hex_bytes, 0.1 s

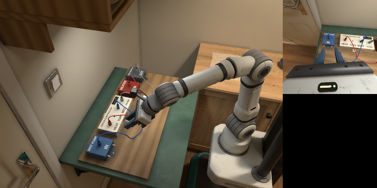R -74 764 618, -65 75 8, 10 -2 100, 32. Camera 990, -2 70 71, 100 3 0

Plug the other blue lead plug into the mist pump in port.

done
